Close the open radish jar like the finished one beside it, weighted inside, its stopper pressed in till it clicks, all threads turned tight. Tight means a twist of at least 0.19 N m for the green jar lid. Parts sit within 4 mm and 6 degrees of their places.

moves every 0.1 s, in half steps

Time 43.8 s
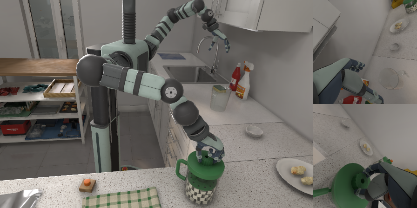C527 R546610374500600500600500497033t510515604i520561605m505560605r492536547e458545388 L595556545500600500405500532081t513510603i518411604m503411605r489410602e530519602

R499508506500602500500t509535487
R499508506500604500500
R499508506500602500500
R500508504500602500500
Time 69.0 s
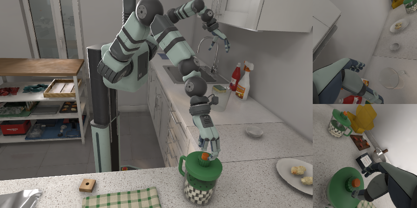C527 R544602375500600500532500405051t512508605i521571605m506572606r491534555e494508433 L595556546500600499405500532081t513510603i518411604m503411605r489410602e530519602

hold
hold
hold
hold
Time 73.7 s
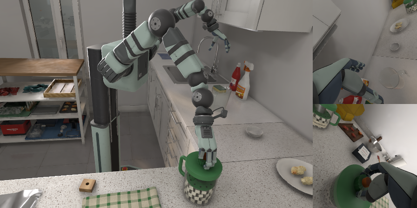C527 R546612374501600499504499400032t504515603i521558605m505561605r491536547e505516432 L595556546500600499405500532081t513510603i518411604m503411605r489410602e530518602

R489530502504508502500
R489530502504508502500
R489530502503508501500
hold
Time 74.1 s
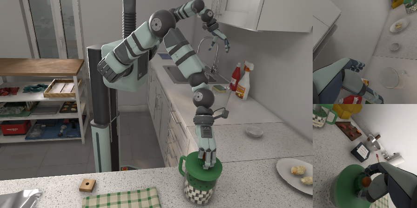C527 R546612374501600498499498400032t503515603i522558605m505561605r491536547e506517433 L595556546500600499405500532081t513510603i518411604m503411605r489410602e530518602

R489532502504504502500
hold
R489530502
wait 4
R491514501t507521496i498492498m500488497
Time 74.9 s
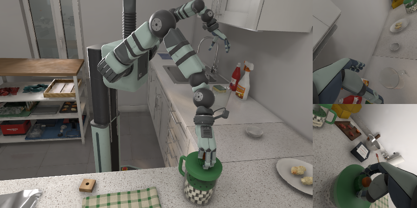C527 R546612374501600499499499400032t503515603i522558605m505561605r491536547e506517433 L595556546500600499405500532081t513510603i518411604m503411605r489410602e530518602

R493500500t501504500i500498500m500498500
R493498500t500499500i499500500m500500499
R494498502i500501500m500500499
Rt500500499m500501500
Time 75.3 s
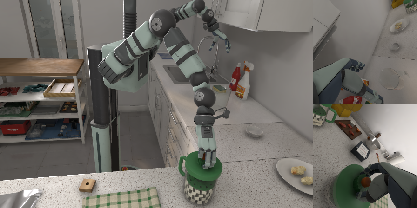C527 R545612374500600500498500400036t503513603i522560605m505563605r491536547e505516433 L595556545500600500405500532081t513510603i518411604m503411605r489410602e530519602

R494494502i500501500m500501500
R496478500t500496500i499503500m500504500
R496460500t504494501i499509500m500508500r500499503
R493450500t507492501i498513499m500510500r500498505
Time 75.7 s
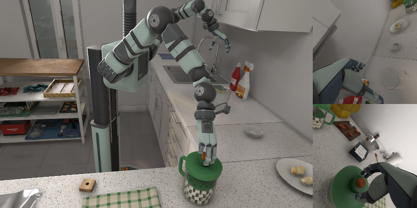C527 R545606374500600500498500400046t505509603i522566605m505569605r491535548e503514434 L595556545500600499405500532081t513510603i518411604m503411605r489410602e530518602

R483448499t508501501i498505500m500502500r500498506
R459446495t506500501i498502500m500502500r500499505
R434446492501500502500t503497500i499503500m500504500r500500504
R414450491t502495500i500505500
